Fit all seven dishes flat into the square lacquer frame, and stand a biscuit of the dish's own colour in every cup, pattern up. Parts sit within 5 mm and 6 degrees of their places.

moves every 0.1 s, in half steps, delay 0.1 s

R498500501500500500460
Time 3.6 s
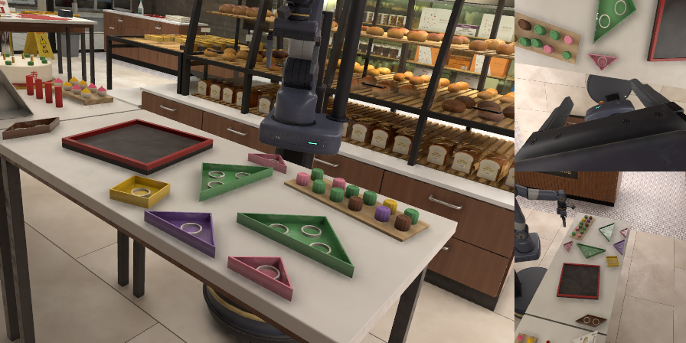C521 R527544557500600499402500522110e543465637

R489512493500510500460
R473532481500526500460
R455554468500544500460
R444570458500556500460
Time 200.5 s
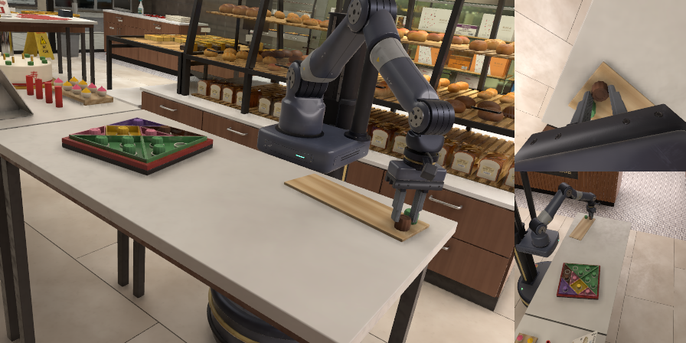C521 R593605468500600500401500484032e569502537

hold
R499466502
R494436504
R470430524
R442446547
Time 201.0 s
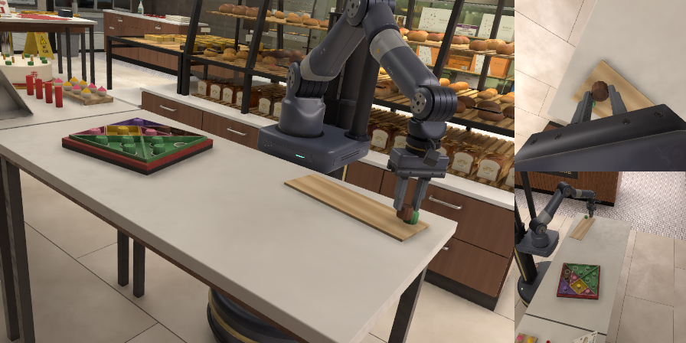C521 R592597469500600500401500484032e568499539

R423462560
R415480565
R414492567
R414498567
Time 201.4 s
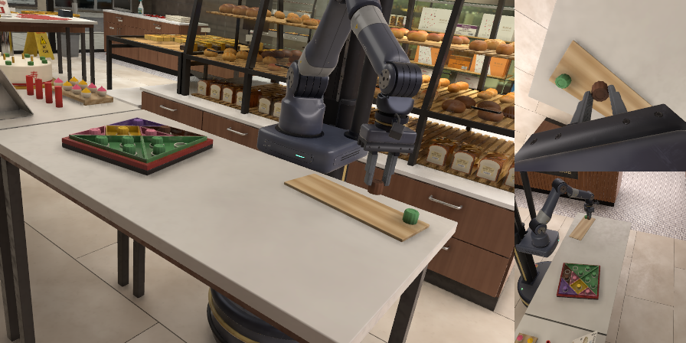C521 R575590482500600500401500484032e560486550

R413498569
R414498567
R413498569
R413498569
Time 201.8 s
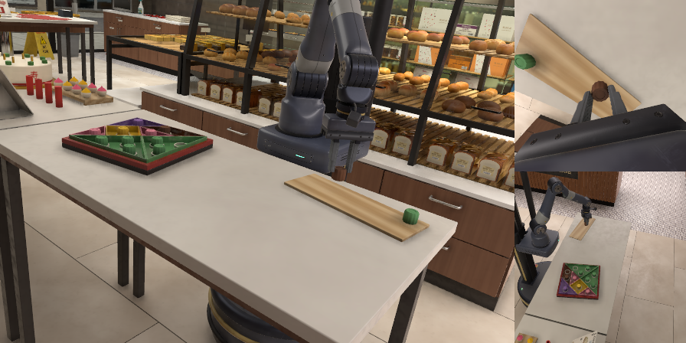C521 R559590495500600500401500484032e551478560

R414498567
R415498565
R414498567
R414498567500500500500
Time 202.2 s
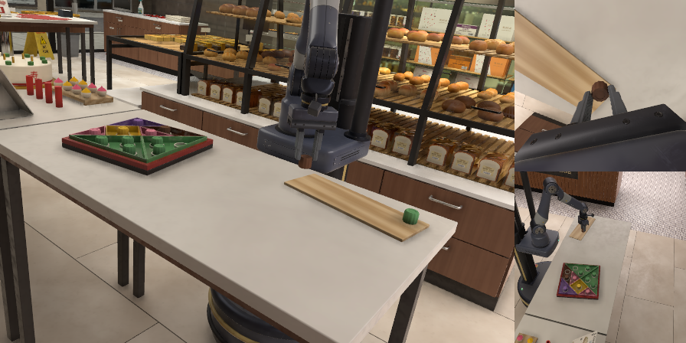C521 R540590510500600500401500484032e543473570

R413498569
R414500567
R415500565
R415498565
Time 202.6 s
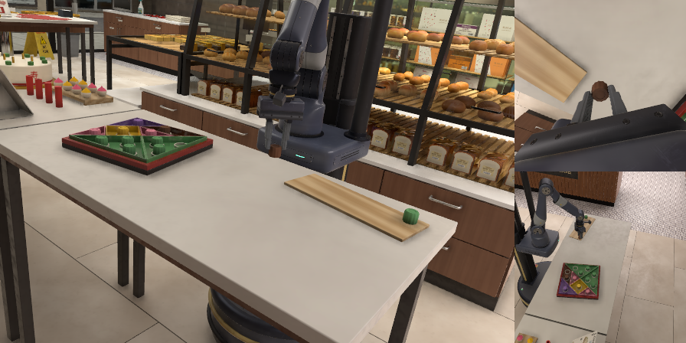C521 R519590526500600499401500484032e537470580

R415498565
R414500567502500501500
R412500566
R413498564
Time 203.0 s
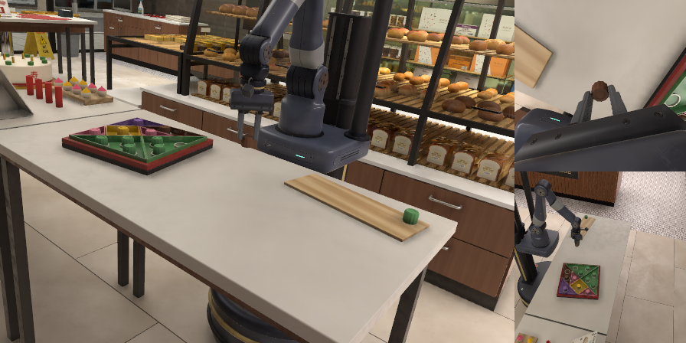C521 R503590539500600500401500484032e533468586

R412498566
R412500566
R413500564
R412498566500500500500
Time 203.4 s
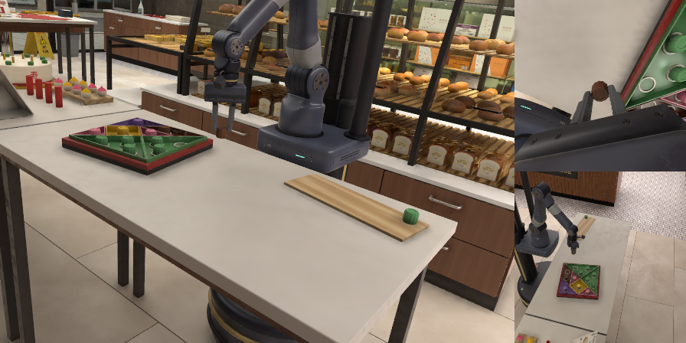C521 R482590555500600500401500484032e527469590

R412500566
R413502564
R417504560
R424508554
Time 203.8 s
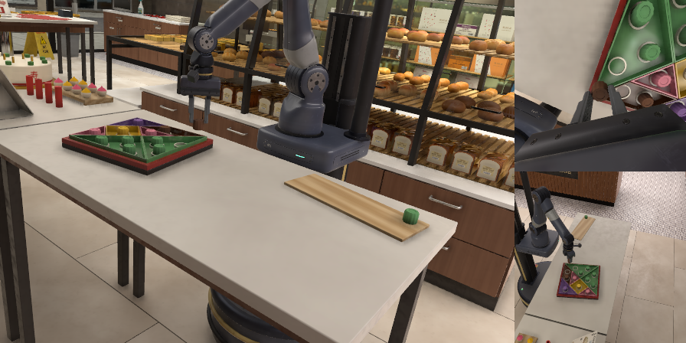C521 R465590568501600499401501484032e518471593

R440516541
R458522530
R480514515
R494504504
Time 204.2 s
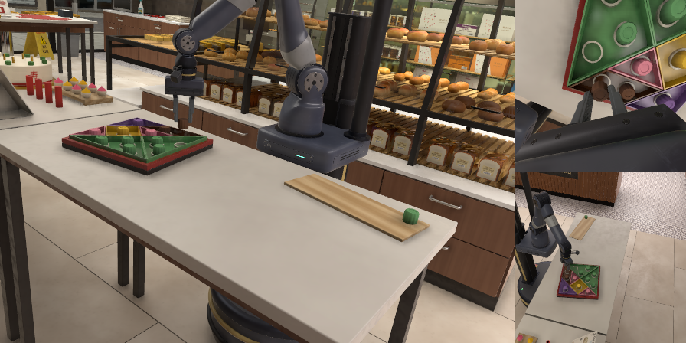C521 R452594578501600500401501484032e508474595

hold
hold
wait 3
R503500499
hold
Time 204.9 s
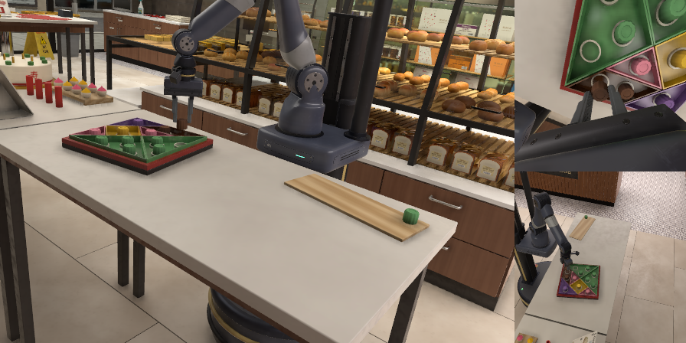C521 R452594578500600500401500484032e507474595

hold
hold
R499512502
R499526502
R501532503
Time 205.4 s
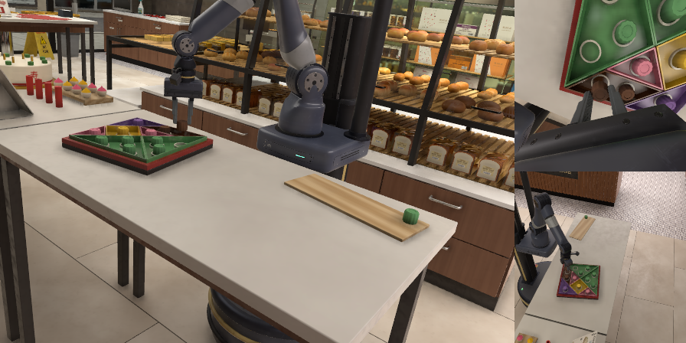C521 R452596578500600500401500484032e507475595

R502530501
R500524500
R500518500500500500512
hold
